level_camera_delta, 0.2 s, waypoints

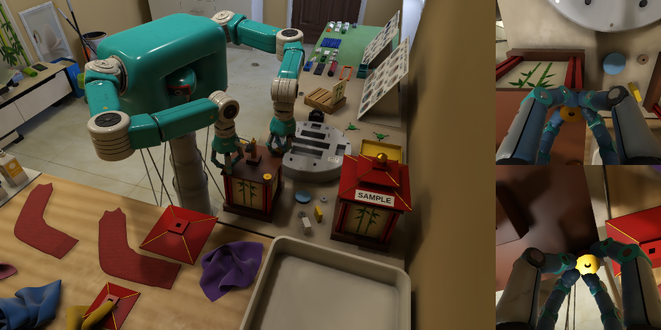R -80 679 766, 0 100 0, -99 -1 -17, 12, tips 0 -11 118, 26 0 123, 0 14 120, -7 0 116. L 96 676 844, 1 100 1, 89 -1 45, 22, tips 0 7 118, 6 0 117, 0 -29 123, -11 0 120. Base. Camera 872, -2 66 75, 100 2 0

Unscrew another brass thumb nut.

R503500498500476499488t501502499i476502489m503485491r504502498 L496501495499444500485t500495497i492500495m500526489r514500491 B500500500
